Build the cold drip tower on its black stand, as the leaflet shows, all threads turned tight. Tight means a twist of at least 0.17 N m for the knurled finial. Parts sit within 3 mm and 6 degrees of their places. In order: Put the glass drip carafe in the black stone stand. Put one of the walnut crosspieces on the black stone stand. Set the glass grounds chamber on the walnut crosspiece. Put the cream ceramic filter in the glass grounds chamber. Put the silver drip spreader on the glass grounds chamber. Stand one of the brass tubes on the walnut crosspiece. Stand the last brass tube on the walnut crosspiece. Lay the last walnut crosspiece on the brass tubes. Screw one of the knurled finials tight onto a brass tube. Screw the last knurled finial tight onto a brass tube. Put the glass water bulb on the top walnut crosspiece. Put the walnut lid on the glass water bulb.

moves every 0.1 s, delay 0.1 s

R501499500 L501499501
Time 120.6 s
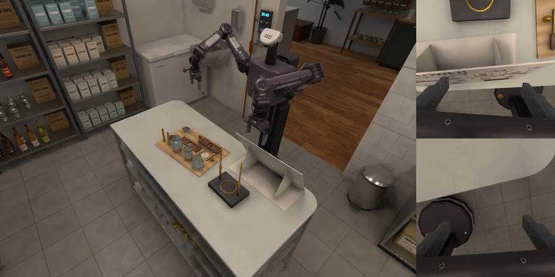C540 R479722677500600500449500586110e537629721 L566701491500600500449500586110e634625526

R501498501 L501498500
R501494501e498495498 L501495500e497495500
R501489500e498489498 L502490501e498490499
R502485500e498485498 L502485501e498485499
R502482501e498482498 L502481500e497482500
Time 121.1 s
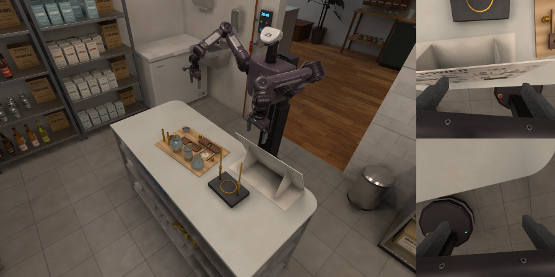C540 R479718677500600500449500586110e537627721 L566698491500600500449500586110e634623526

R501477501e499479498 L501477500e496479501
R501473501e500477497 L501473501e496478502
R501476500e499479498 L501476501e496479501
R501480500e497480498 L501480500e497480500
R501481501e497480498 L501481500e497480499
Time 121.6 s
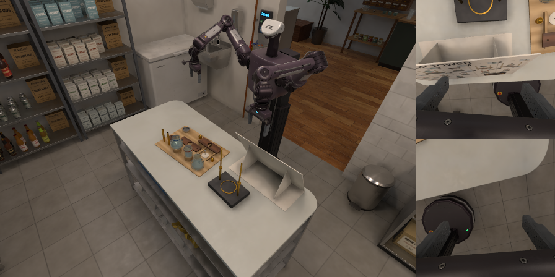C540 R479707677500600500449500586110e538615721 L566686491500600500449500586110e634612526

R501479501e498479498 L501480501e497480499
R502479501e498479498 L501479501e497480500
R502478500e498479498 L501478500e497479500
R501478500e498479498 L502478500e497479500
R501480501e498480498 L502480501e497480500
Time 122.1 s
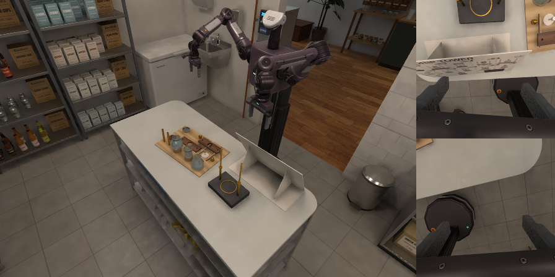C540 R479694677500600500449500586110e538604721 L566674491500600500449500586110e634600526

R501480501e498480498 L501480501e497480500
R501480500e498479498 L501480500e497480500
R501479500e498479498 L501480500e497480500
R502479501e498480498 L502480501e497480500
R502479501e498480498 L502479501e497480500
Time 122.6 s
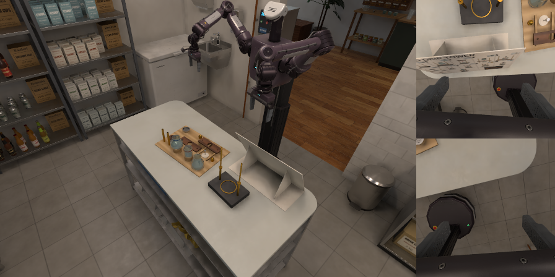C540 R479683677500600500449500586110e538592720 L566663491500600500449500586110e634589526

R502480501e497480498 L501479501e497481499
R501480500e497479498 L501479500e496480499
R501479500e498479497 L501479500e496479500
R501479501e498480498 L501480501e497480500
R501479501e498480498 L502479501e497480500
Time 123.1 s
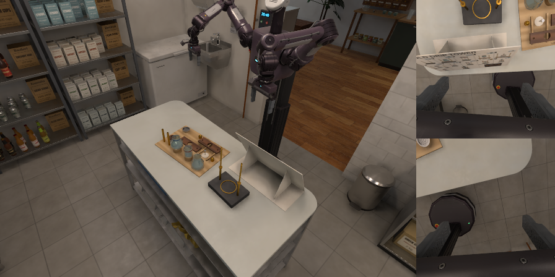C540 R479672677500600500449500586110e538581721 L566651491500600500449500586110e634577526

R501480501e498480498 L502480500e497480500
R502483501e497481498 L501483500e497482498
R502488500e495484498 L501488501e497485497
R501493500e496491498 L501494501e497491498
L502498500
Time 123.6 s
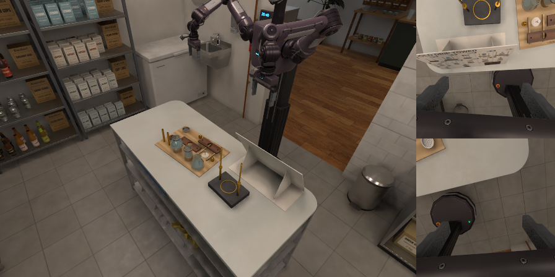C540 R479663677501600500449500586110e537571721 L566642491500600500449500586110e634567526

hold
hold
hold
hold
L501499501
R501499502
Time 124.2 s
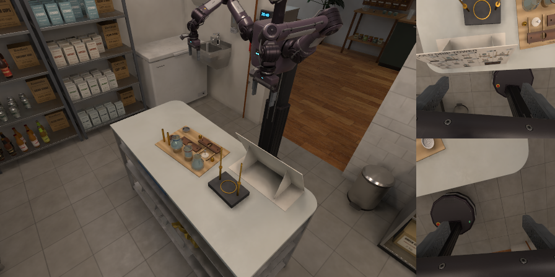C540 R479663677501600500449500586110e537570721 L566642491500600500449500586110e634566525

R499500505499501501500
R497501510498502501500
R496502514497502501500
R495503517496502501500
R495505520495502502500
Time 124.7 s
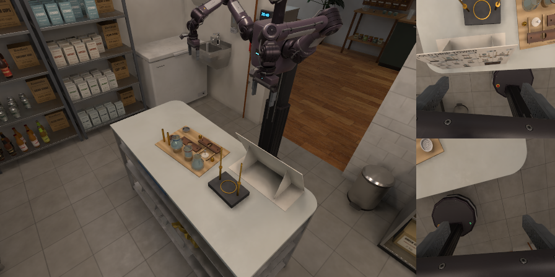C540 R478664680500600498450502587110e539572724 L566642491500600500449500586110e634566525

R495509522494503502500
R495513522494502501500e504521518
R496517522494502501500e502525518
R498522520493501500500e502527518
R499527517493500500500e501530517
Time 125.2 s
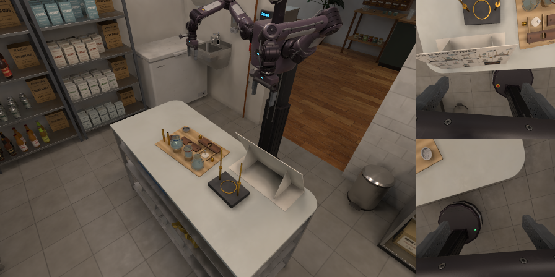C540 R474670692497599486454511588110e543582734 L566642491500600500449500586110e634566526

R501532512493499500500e499533515
R503535505493497500500e497536512
R504538499494495499500e493539509
R504541492494493499500e489540505
R504542484495490499500e485538500
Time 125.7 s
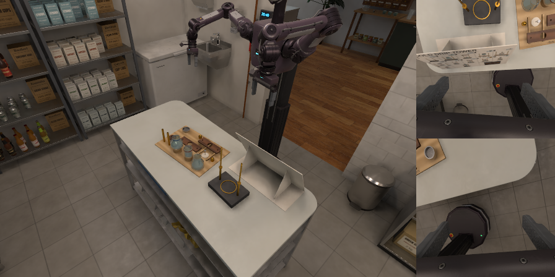C540 R474689697499596472451524584110e542601742 L566642491500600500449500586110e634566526

R505542478496488500500e482538495
R505540474497487500500e481534492
R504535470498485501500e478529487
R505533469500483501500e477527484
R502527469501482502500e474520480
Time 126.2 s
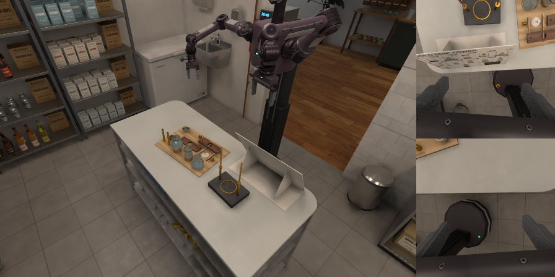C540 R475710687507594465435531570110e533619739 L566642491500600500449500586110e634566525

R498522471502481504500e473514477
R495518474504480505500e474510475
R494515478505481505500e475506474
R491509482506482506500e477499474
R489505487506482506500e478497474
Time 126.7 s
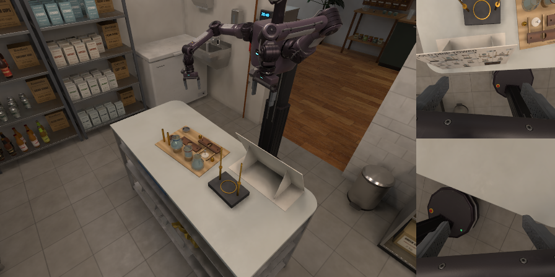C540 R474724671513595473413524542110e520626727 L566642491500600500449500586110e634567526

R487502491507483506500e481496475
R485499494507485507500e483493477
R484496496507487507500e486490479
R485494499507489506500e487490480
R486493501506491505500e489493483
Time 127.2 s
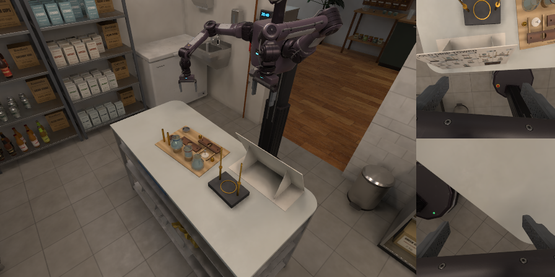C540 R465726664507599490401508512110e511623715 L566642491500600500449500586110e634566526

R488493501505492504500e491494485
R491495502504494503500e494495488
R494496501503497503500e494497491
R498497501e496497494
Re498499496
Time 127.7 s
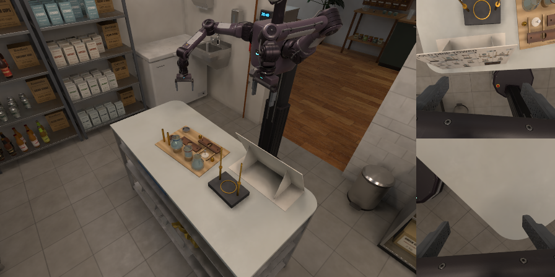C540 R459724665501600499400501499110e508619709 L566642491500600500449500586110e634567526

R502499500500499500500
R501499500
hold
B501502502
B504508509
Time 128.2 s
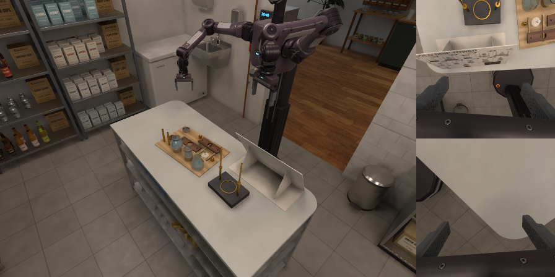C540 R458723665500600500400500498110e507619709 L566642491500600500449500586110e634566526

B508518520
B512529532
B515539543
B518547552
B520553559
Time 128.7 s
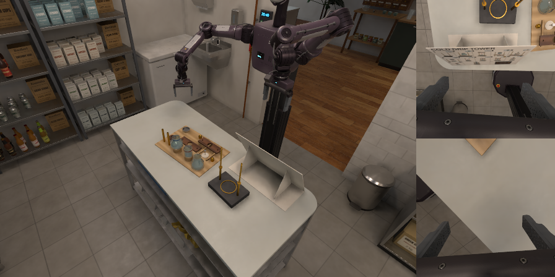C540 R458724637500600500401500489110e503618685 L582642475501600500441501581110e647567514

B522557563
R502499504 B522558565
B521557564
B521555561
B520551556
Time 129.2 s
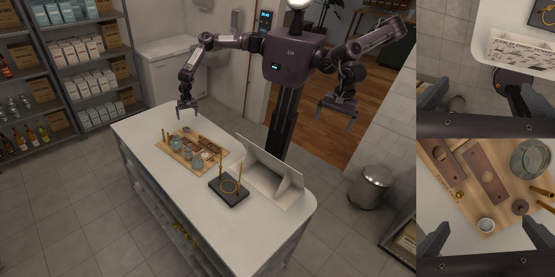C540 R471723565500600500406500465110e503618624 L631642437500600500423500564110e684566493

B517544550
B514536541
B511526530
B507516518
hold
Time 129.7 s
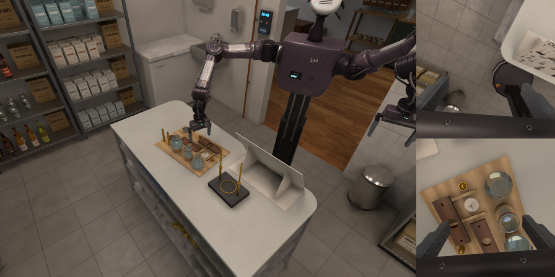C540 R492723516500600501414500449110e512618579 L672643417500600501413499549110e714566482

hold
hold
hold
hold
hold
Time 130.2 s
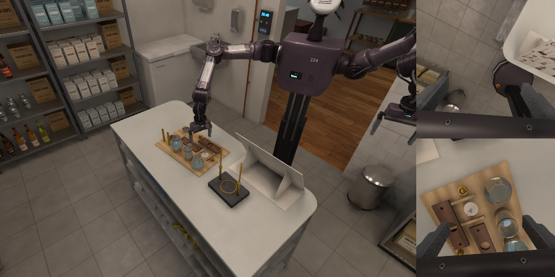C540 R492723515500600500414500448110e513619577 L672642419500600500413500549110e715566482

hold
hold
hold
hold
R498504499500504500460
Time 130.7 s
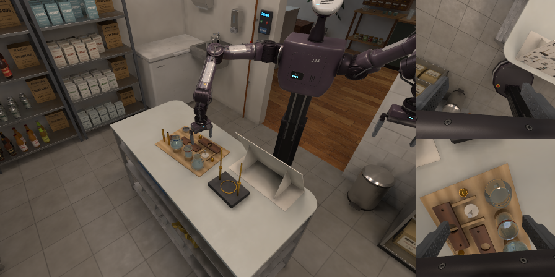C540 R493723513500600500415500448110e513619576 L674642417500600500413500548110e715566482

R497509495500508500500
R495513493500512500500
R493516492500516500500
R493518492500518500500
R494518493499517501500
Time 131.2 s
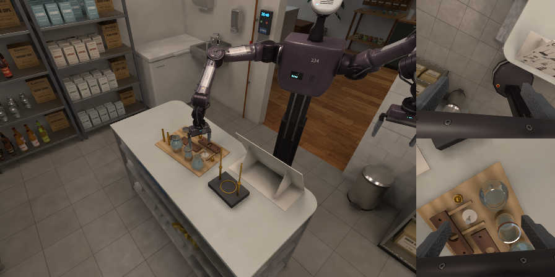C540 R490729511501600501406501465099e514622571 L673642418500600500413500548110e715566481

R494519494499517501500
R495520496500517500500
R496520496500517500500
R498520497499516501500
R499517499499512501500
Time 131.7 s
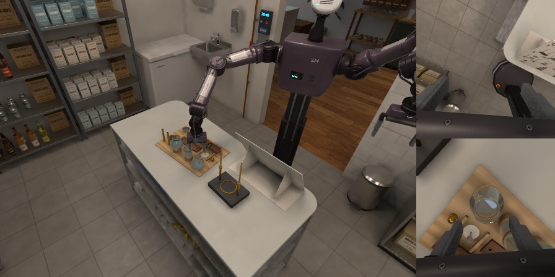C540 R487741507500600500400500498070e517631563 L673642418500600500413500548110e715566482

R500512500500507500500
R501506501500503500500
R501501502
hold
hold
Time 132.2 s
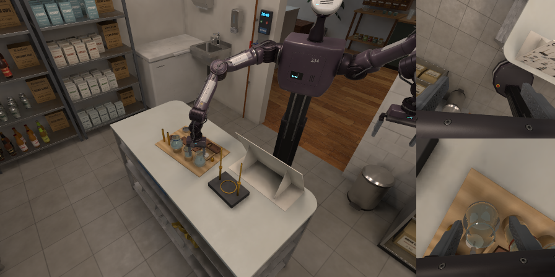C540 R486747506500600500401500510070e519635560 L674642418500600500413500549110e715566482

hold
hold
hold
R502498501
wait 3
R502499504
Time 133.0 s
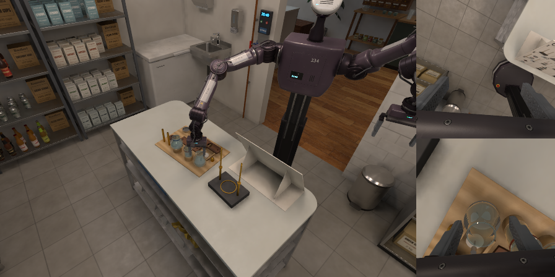C540 R486746506500600500401500510070e518635561 L674642418500600500413500548110e715566482

R504499508
R506499512
R508499515
R507499514
R505499509
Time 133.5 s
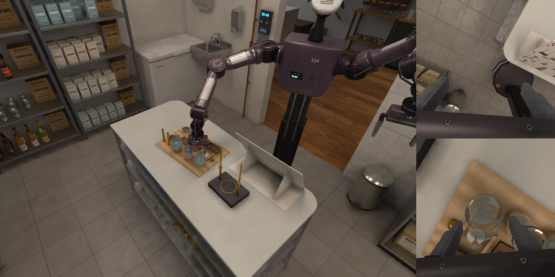C540 R489746511500600500401500510070e517634566 L673642418500600500413500549110e715566482

R503499504e500498497
hold
R501499500
hold
hold
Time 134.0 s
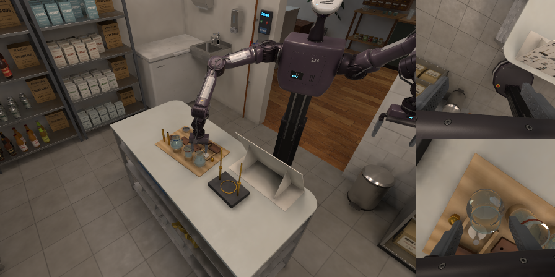C540 R490746513500600500401500510070e516633568 L673642418500600500413500548110e715566481

hold
R501505501
R501511501
R501514501
R501513500
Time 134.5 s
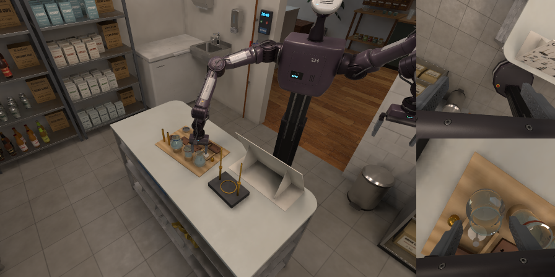C540 R490749513500600500401500510070e516634567 L674642418500600500413500548110e715566482

R501507501
R501501502500501500500
hold
R501498501500500500470
hold
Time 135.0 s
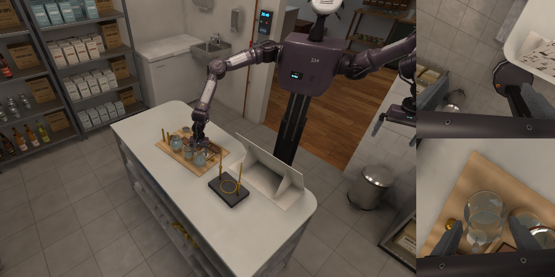C540 R490753513500600500401500511070e517637566 L673642418500600500413500549110e715566482

hold
hold
hold
hold
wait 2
R501493501
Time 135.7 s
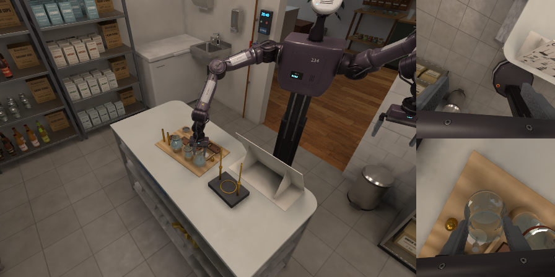C540 R490753513500600500401500511052e517636566 L674642418500600500413500548110e715566482

R502485500
R506475499
R512466497
R519460494
R526459491e496481505
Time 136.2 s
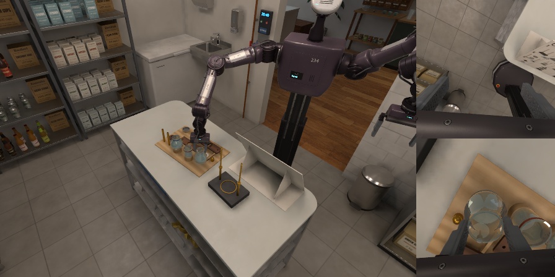C540 R492743512500600500401500511052e515631570 L673642418500600500413500549110e715566482

R531460486
R534461483
R536465482
R538469479
R538472476
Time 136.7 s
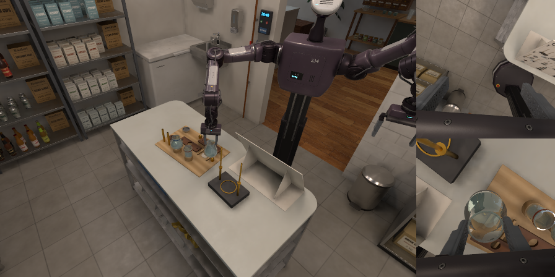C540 R509722504500600500401500511052e514623572 L674642418500600500413500548110e715567482

R539476474e506488471 Le496499498
R539480470e509479463
R536484466e512481460
R531490463e517485457
R524496462e521490456
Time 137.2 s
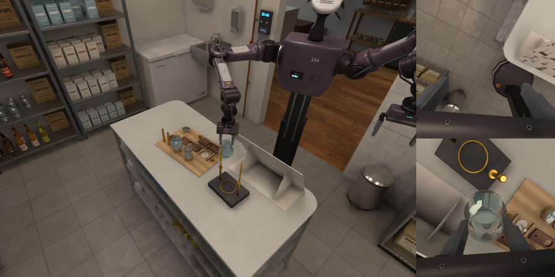C540 R530709488500600500401500511052e518615556 L674642418500600500413500548110e715566482

R513503462
R503512465
R494522469
R490531473
R490540481
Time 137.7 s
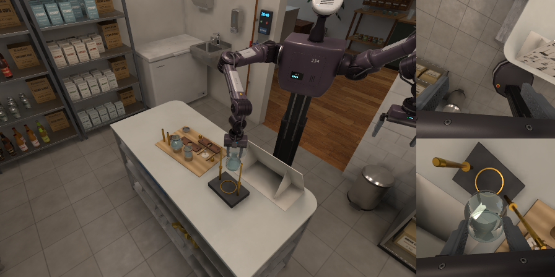C540 R535714467500600501401500511052e530616536 L674642417500600500413500549110e715566482

R491545488
R494543495
R497537499
R499525502
R500513503
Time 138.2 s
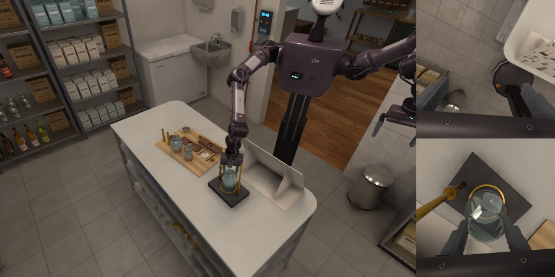C540 R532737459500600501401500511052e542632525 L674642417500600500413500549110e715566482

R499505503
hold
hold
R500499503
hold
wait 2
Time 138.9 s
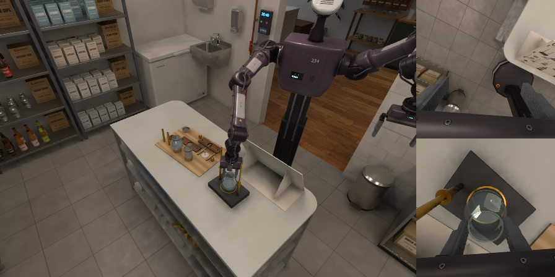C540 R532741460500600500401500511052e544635525 L674642417500600500413500548110e715566482

hold
R500498504
R499498504
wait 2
R501499503
hold
R500500503
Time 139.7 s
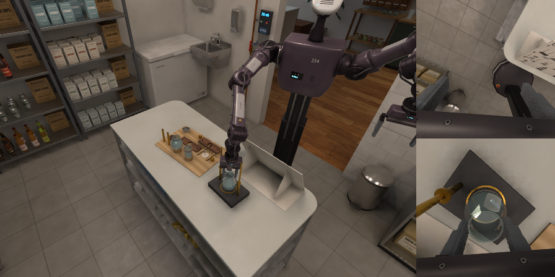C540 R531741460500600500401500511052e543635525 L674642417500600500413500549110e715566482

R500502503
R500504503
R500507503
R500508503
R500507503
